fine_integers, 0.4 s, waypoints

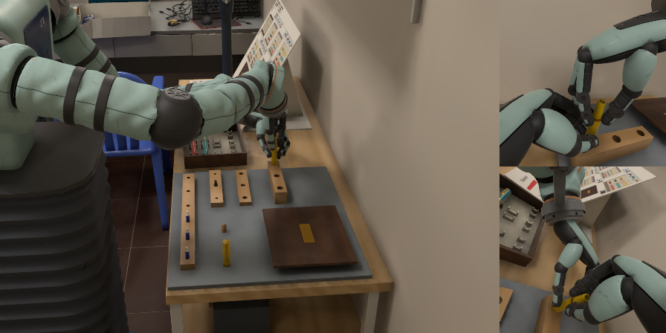R 552 41 96, 0 0 -100, 47 88 -1, 8, tips 13 27 105, 20 47 106, 5 47 106. L 551 48 66, -1 -82 -57, -100 1 0, 9, tips 13 -30 105, 20 -52 105, 5 -50 105. Base. Camera 391 -1082 661, 8 87 -48, 100 -9 0
55229,4141,9586,-7632,-30456,81,756,1265,2701,10521,2020,4697,10607,523,4736,10614,55128,4788,6638,16373,-16479,8513,850,1282,-3001,10458,1980,-5175,10527,546,-5048,10541,0,0,0

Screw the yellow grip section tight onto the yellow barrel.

55241,4153,9533,-15149,-27551,31,0,1449,4660,9824,1800,3995,10273,524,4022,10195,55143,4758,6628,16371,-16472,8515,0,1443,-4097,10074,1885,-4537,10277,492,-4438,10220,-1,-2,0
